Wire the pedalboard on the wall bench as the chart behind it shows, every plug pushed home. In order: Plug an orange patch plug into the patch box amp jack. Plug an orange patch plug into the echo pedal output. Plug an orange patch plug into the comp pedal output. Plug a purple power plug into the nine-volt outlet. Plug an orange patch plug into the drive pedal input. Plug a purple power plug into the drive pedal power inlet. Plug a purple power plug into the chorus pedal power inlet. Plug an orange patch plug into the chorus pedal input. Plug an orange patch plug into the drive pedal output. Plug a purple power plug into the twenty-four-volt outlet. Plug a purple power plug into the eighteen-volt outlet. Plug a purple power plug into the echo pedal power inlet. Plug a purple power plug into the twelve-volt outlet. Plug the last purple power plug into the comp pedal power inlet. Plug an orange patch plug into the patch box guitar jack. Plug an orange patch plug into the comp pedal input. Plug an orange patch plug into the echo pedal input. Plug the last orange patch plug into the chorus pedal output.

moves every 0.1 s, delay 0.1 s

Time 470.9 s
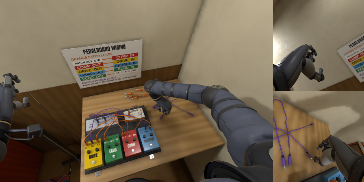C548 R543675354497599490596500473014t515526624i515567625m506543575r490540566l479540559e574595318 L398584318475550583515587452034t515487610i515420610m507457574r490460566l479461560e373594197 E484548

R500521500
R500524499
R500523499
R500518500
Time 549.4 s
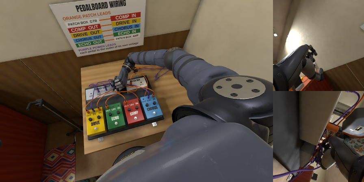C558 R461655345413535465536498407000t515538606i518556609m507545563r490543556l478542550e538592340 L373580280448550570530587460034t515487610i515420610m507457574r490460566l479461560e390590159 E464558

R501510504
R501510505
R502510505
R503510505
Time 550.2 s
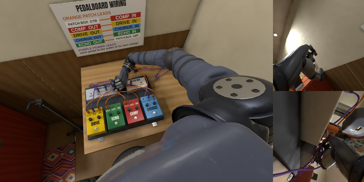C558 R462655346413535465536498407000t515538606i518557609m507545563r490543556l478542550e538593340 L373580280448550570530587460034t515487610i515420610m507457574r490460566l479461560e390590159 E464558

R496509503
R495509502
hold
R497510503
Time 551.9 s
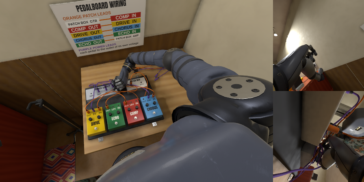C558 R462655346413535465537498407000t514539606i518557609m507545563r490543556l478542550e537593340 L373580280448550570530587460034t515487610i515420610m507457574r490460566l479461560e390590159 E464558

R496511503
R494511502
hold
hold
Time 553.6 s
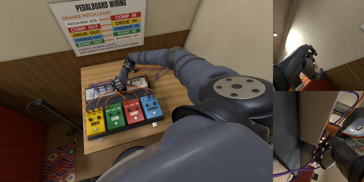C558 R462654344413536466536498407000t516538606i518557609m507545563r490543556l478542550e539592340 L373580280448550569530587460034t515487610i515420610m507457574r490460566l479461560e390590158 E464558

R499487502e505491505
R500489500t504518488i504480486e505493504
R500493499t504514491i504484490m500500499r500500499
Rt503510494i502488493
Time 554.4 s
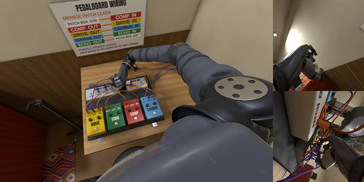C558 R462649345413535466536498407000t516537607i523554609m507545562r490543555l478542550e542588341 L373580280448550569530586460034t515487610i515420610m507457574r490460566l479461560e390590158 E464558

hold
hold
R495500500
R491500500
R492502499
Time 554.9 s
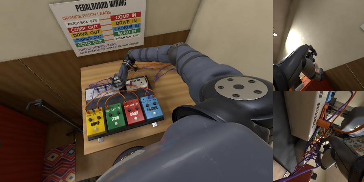C558 R461649345413535466536498407000t516537607i523554609m507545562r490543555l478542550e542588341 L373580280448550569530586460034t515487610i515420610m507457574r490460566l479461560e390590158 E464558

R496504498
R499506498
R500505499
R500503499
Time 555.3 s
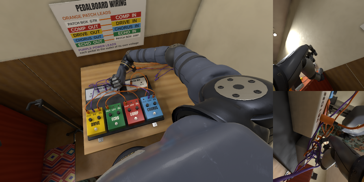C558 R459651344413535466536498407000t516537607i523554609m507545562r490543555l478542550e539590340 L373580280448550569530587460034t515487610i515420610m507457574r490460566l479461560e390590158 E464558

hold
hold
hold
R504501496
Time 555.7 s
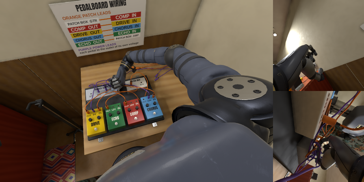C558 R459652344413535466536498407000t516536607i523554609m507545562r490543555l478542550e539590340 L373580280448550569530586460034t515487610i515420610m507457574r490460566l479461560e390590158 E464558

R507502492
R506502494
R503502498
R501502500
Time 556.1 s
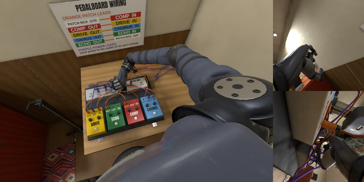C558 R461652342413535466536499407000t516536607i523554609m507545562r490543555l478542550e542590340 L373580280448550569530587460034t515487610i515420610m507457574r490460566l479461560e390590158 E464558

R501502501
R502501502
R502500502
R502500502
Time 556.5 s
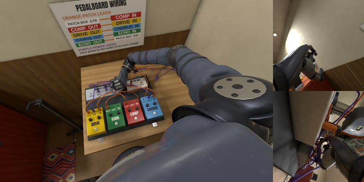C558 R462653342413535465536498407000t516536607i523554609m507545562r490543555l478542550e542590340 L373580280448550569530586460034t515487610i515420610m507457574r490460566l479461560e390590158 E464558

R502501502
R501501503
R501501504
hold
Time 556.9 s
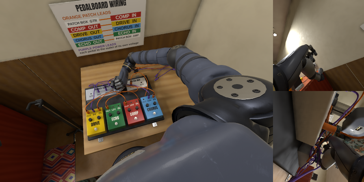C558 R462653344413535465536498407000t516536607i523554609m507545562r490543555l478542550e541590340 L373580280448550569530586460034t515487610i515420610m507457574r490460566l479461560e390590158 E464558

R500501502
R500501501
Rt503512493m500500501l500500501
Rt504514492i498487492
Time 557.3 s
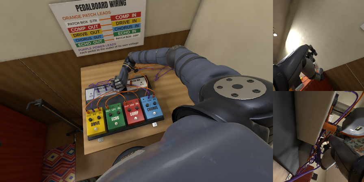C558 R462653344413535466536498407000t515537607i523554609m507545562r490543555l478542550e541591340 L373580280448550569530587460034t515487610i515420610m507457574r490460566l479461560e390590158 E464558

Rt504516490i498485490
Rt505518489i500483488
Rt505516491i502484489
Rt504511494i501488493m500500499l500500499
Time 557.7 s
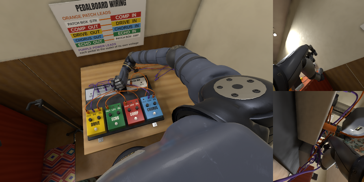C558 R462654344413535466536499407000t515537607i519555609m507545563r490543555l478542551e541591340 L373580280448550569530586460034t515487610i515420610m507457574r490460566l479461560e390590158 E464558

Ri502489493
hold
R501501500l501500500
R502501501m500500501
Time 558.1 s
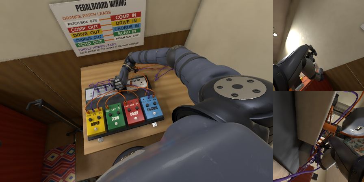C558 R462654344413535466536499407000t515536607i518555609m507545562r490543555l478542550e541591340 L373580280448550569530587460034t515487610i515420610m507457574r490460566l479461560e390590158 E464558

R502502501
R502503501t504513493i503487491r500500501l500500501
R501504501t504515492i503485490
R501506502t504517490i504483488
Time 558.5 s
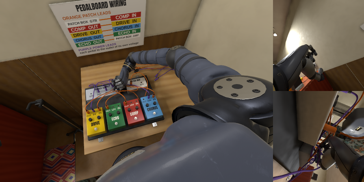C558 R463654344413535465536499407000t515536607i518555609m507545563r490543556l478542551e541591340 L373580280448550569530587460034t515487610i515420610m507457574r490460566l479461560e390590158 E464558

R501507503t504519489i504481487
R501508503t505520487i504480485
R500510503t506521486i505479484
R500510504
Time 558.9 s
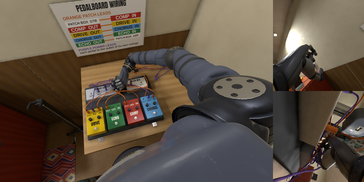C558 R462655345413535465537498407000t513538606i519556609m507545563r490543556l478542551e539592340 L373580280448550569530587460034t515487610i515420610m507457574r490460566l479461560e390590159 E464558

R501510504
hold
hold
hold
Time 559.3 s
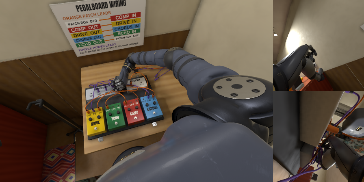C558 R462655345413535465537498407000t513538606i518556609m507545563r490543556l478542551e538592340 L373580280448550570530587460034t515487610i515420610m507457574r490460566l479461560e390590159 E464558

R501505503t507517489i504481486m500500501l501499501
R500502501t506507495i502492493m500499505r500498503l500500502
R499501500t505497501i500504498m500499508r500499505l501497505
R499500500t504493502i499507499m500500507r500498508l500498504
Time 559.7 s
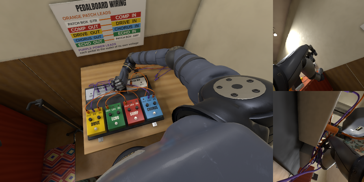C558 R462654344413535466536498407000t514537605i519556608m507544566r490542558l478542552e540591340 L373580280448550569530587460034t515487610i515420610m507457574r490460566l479461560e390590158 E464558

R499499500t504492503i499507500
R499497499t502493500i499506500m500500502r500499504l500500502
R498496499i499504500m500500502r500500502
Ri500501500r500500502l501500502
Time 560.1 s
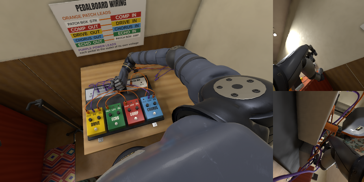C558 R462654344413535466536499407010t518529607i518564607m507544572r490541565l478540557e541591340 L373580280448550569530587460034t515487610i515420610m507457574r490460566l479461560e390590158 E464558

R499499500i500499500m500500502
Rt499502500i500498500l500500502
hold
Rm500499501l500500501
hold
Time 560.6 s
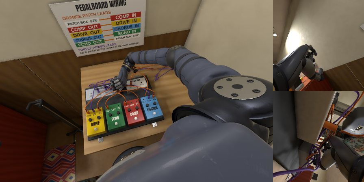C558 R461653343413535466536498407009t518530606i518563608m507544574r490541566l478539559e541591340 L373580280448550569530586460034t515487610i515420610m507457574r490460566l479461560e390590158 E464558

Rt500503500i500496500
Rt500504500i501495500
hold
Rt500503500i501495500
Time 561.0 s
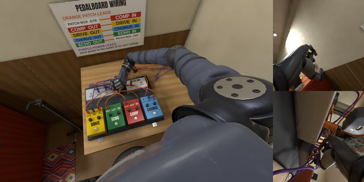C558 R461653343413535466536498407003t517533606i518559608m507543574r490541566l478540559e541591340 L373580280448550569530586460034t515487610i515420610m507457574r490460566l479461560e390590158 E464558

Ri500495500
Rt500502500i500495500
Rt500502500i500495500
Rt500503500i501495500
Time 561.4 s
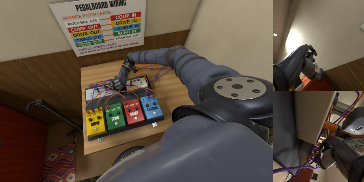C558 R461653343413535466536498407000t517536606i519554608m507543574r490541566l478540559e541591340 L373580280448550569530586460034t515487610i515420610m507457574r490460566l479461560e390590158 E464558

Rt500503500i501495499
Rt500504500i501495498
Rt500505500
Rt500504498i500496497r500500499
Rt501511493i502488492m500500497r500500497l501500498
Rt503518487i505482486
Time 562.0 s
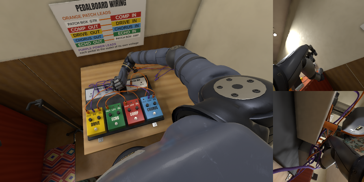C558 R461653343413535466536498407000t517538607i519552609m507543574r490541566l478540559e541591340 L373580280448550569530586460034t515487610i515420610m507457574r490460566l479461560e390590158 E464558

Rt503520486i504481485m500500497r500500497l501500497
Ri504483486m500500497r500500497
Rt504519487m500500497r500500497l500500498
Rm500500497r500500497l500500498
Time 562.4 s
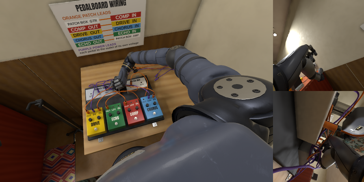C558 R461653343413535466536498407000t517541605i520548607m507543571r490541563l479540556e541591340 L373580280448550569530586460034t515487610i515420610m507457574r490460566l479461560e390590158 E464558

Rm500500497r500500497l500500498
Rt504519488i504483486
R500497500t503510496i502493493m499500500r499500500l501500500
R500494499t500490503i498514502m499501503r500500503l501499502
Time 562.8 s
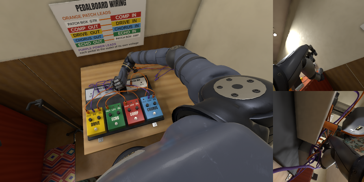C558 R461653343413535466536498407000t517541605i520548607m507543567r490540559l479540554e541591340 L373580280448550569530586460034t515487610i515420610m507457574r490460566l479461560e390590158 E464558

R500495500t497475504i496528504m500500505r500500504l500499505
Rm500500503
Rt499483502i497521502m500500502r500500502
R501499500t501491500m500500503r500500502
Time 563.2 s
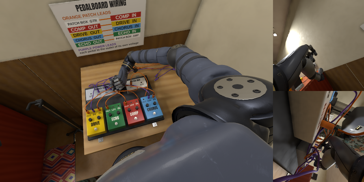C558 R461652343413535466536499407025t514519610i516574611m506543571r490540563l479539558e542590340 L373580280448550569530587460034t515487610i515420610m507457574r490460566l479461560e390590158 E464558

R508498503t501494499r500500502l500500501
R515495506t501495499i500501500r500500502
R518487507501500496500m500500501
R517482506503500492500
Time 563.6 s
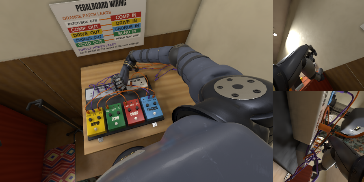C558 R465651345413535466536498407035t515513609i515581611m506543574r490540565l478539559e544589341 L373580280448550569530586460034t515487610i515420610m507457574r490460566l479461560e391590158 E464558

R511488503
R504496501
hold
Rt499500501
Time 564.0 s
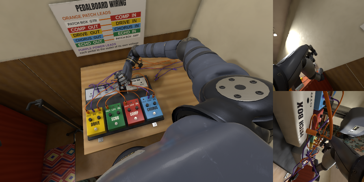C558 R469646346416542467536499407035t516512609i515580611m506543574r490540566l478539559e550584343 L373580280448550569530587460034t515487610i515420610m507457574r490460566l479461560e390590158 E464558

hold
hold
Rt499500500
hold
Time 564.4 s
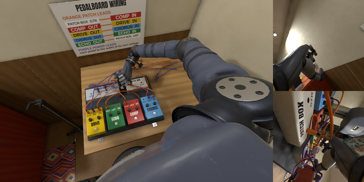C558 R469646346416542466536498407035t515512610i515580611m506543574r490540566l478539559e550584343 L373580280448550569530586460034t515487610i515420610m507457574r490460566l479461560e390590158 E464558

hold
Rt501500500
hold
Rt501500499
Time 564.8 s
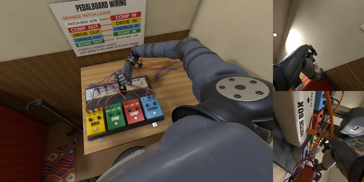C558 R469646346416542466536498407034t515513610i515580611m506543574r490540566l478539559e550584343 L373580280448550569530586460034t515487610i515420610m507457574r490460566l479461560e390590158 E464558

hold
hold
hold
hold
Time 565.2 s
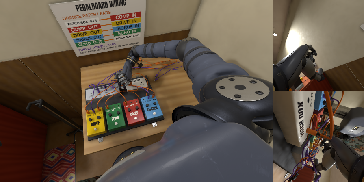C558 R469646346416542466536498407033t516514609i515580611m506543574r490540566l478539559e550584343 L373580280448550569530586460034t515487610i515420610m507457574r490460566l479461560e390590158 E464558

hold
hold
hold
Rt499499501
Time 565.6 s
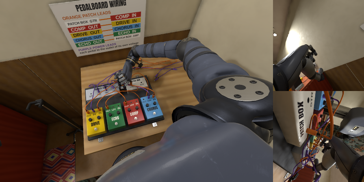C558 R469646346416542466536498407033t516514609i515580611m506543574r490540566l478539559e550584343 L373580280448550569530586460034t515487610i515420610m507457574r490460566l479461560e390590158 E464558

hold
hold
hold
hold
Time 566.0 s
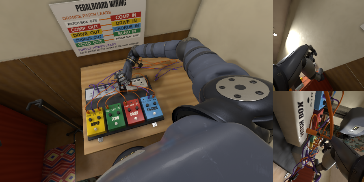C558 R469646346416542466536498407034t515513610i515580611m506543574r490540566l478539559e550584343 L373580280448550569530586460034t515487610i515420610m507457574r490460566l479461560e390590158 E464558

hold
R500492497501503496500
R500483493502505492500
R501476491503507489500t501499499e523473505
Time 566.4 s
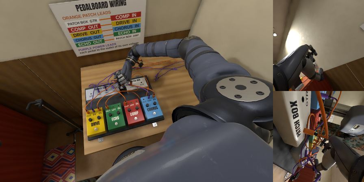C558 R469644345417546469534498406034t515513610i515580611m506543574r490540566l478539559e552582343 L373580280448550569530586460034t515487610i515420610m507457574r490460566l479461560e391590157 E464558

R502473491503508487500
R503474497503509486500
R504477503502509485500
R505479507501509485500t499500501
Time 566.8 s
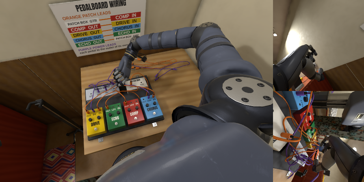C558 R470634344425563482521497402034t516513609i515580611m506543574r490540566l478539559e561571345 L373580280448550569530587460034t515487610i515420610m507457574r490460566l479461560e390590158 E464558

R504479508501509485500
R504479508501509485500
R504480508502509485500
R504480508502509485500
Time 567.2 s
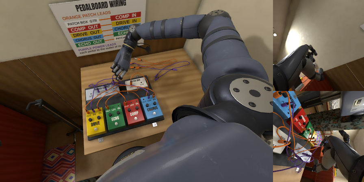C558 R473625348441581495505497400034t515513610i515580611m506543574r490540566l478539559e564560346 L373580280448550569530587460034t515487610i515420610m507457574r490460566l479461560e390590158 E464558

R504480507501509485500
R503484506501508488500
R502489505501505491500
R501494502500502495500
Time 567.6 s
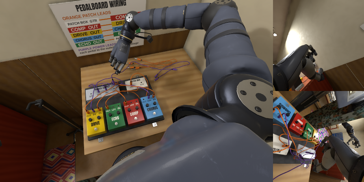C558 R475618351456590502493499400034t515513610i515580611m506543574r490540566l478539559e563554346 L373580280448550569530587460034t515487610i515420610m507457574r490460566l479461560e391590158 E464558

hold
hold
R500504499500504502500t501504497i501496497
R499508498500509503500t502512497i502488497
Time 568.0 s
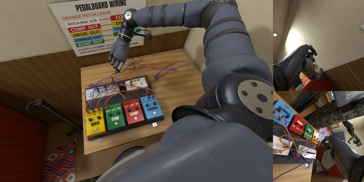C558 R475618351458590504490499400033t515514609i515579610m506543574r490540566l478539559e564553346 L373580280448550569530586460034t515487610i515420610m507457574r490460566l479461560e391590158 E464558

R499510497499512504500t502512497
R499511496499515505500t501510498i501494499
R499513495499516505500t501506500i501495500
R498513495499516506500t500499499i501495498m500500499r500500499
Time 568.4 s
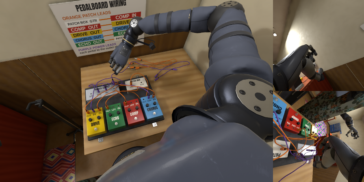C558 R474622350454588511472497404016t517526606i517569608m506543574r490540566l478539559e568555344 L373580280448550569530586460034t515487610i515420610m507457574r490460566l479461560e390590158 E464558

R498513495499516506500t499495500i500497500m499500500r499500500
R498513496500516505500t500500499m500500501e514502494
R498514496500516505500t500503500m500500501r500500501
R497513495499516506500
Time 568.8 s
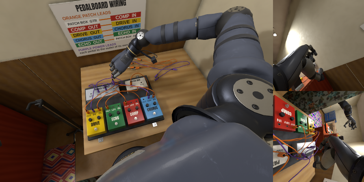C558 R473628349451585522450493414015t517525606i517566608m506543574r490540566l478539559e575558342 L373580280448550569530586460034t515487610i515420610m507457574r490460566l479461560e390590158 E464558

R498513495499515506500t500503499i501495498m500500499r501500500
R498513495500515505500t501509497i502490496m500500497r500500497l501501498
R497516497500516505500t500502500i500498500m500500499r500500499l501500500
R494519499499515505500t500499501i499504502m500500501r500500501
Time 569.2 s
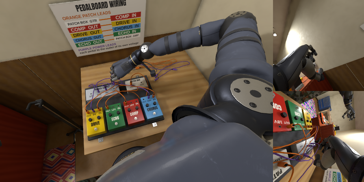C558 R471635347451581534430487430004t518533604i519559605m506543572r490540564l479539558e579561340 L373580280448550569530586460034t515487610i515420610m507457574r490460566l479461560e390590158 E464558

R489523503499511504500r500500502l500500501
R486525508500507503500
R488523509
R491516508
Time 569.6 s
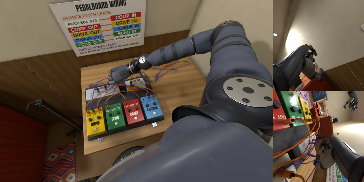C558 R467644350453579539423483439010t517529606i517565608m506543574r490540566l479539559e576567340 L373580280448550569530586460034t515487610i515420610m507457574r490460566l479461560e391590158 E464558

R495507504
hold
hold
R501500500
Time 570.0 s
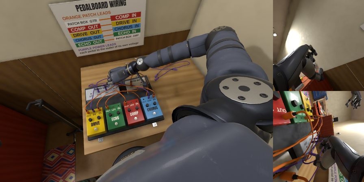C558 R465647351452579539423483439011t517529606i517565608m506543574r490540566l479539559e573572341 L373580280448550569530586460034t515487610i515420610m507457574r490460566l479461560e390590158 E464558

hold
hold
R496506503502502501500
R493512507504504501500
R493513507
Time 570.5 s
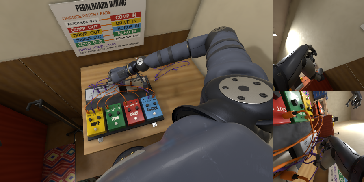C558 R465648352452578541422484439011t517529606i517565608m506543574r490540566l479539559e573573341 L373580280448550569530587460034t515487610i515420610m507457574r490460566l479461560e390590158 E464558

R493510506
R495508504501500500500
R497506502
R498504502
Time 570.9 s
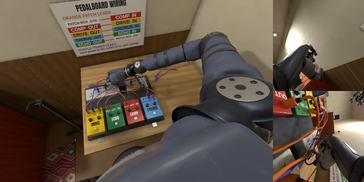C558 R462653355453577544421485441011t517529606i517565608m506543574r490540566l479539559e569578340 L373580280448550569530586460034t515487610i515420610m507457574r490460566l479461560e390590158 E464558

R498503502
hold
hold
hold
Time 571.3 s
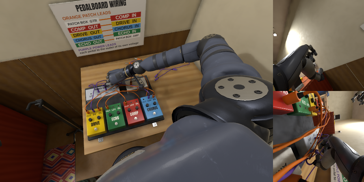C558 R461654355453577544421485441011t517529606i517565608m506543574r490540566l479539559e569579340 L373580280448550569530586460034t515487610i515420610m507457574r490460566l479461560e390590158 E464558

R500500500497500498500
R499501500493499496500
R498501501490499494500
R499502502489499492500
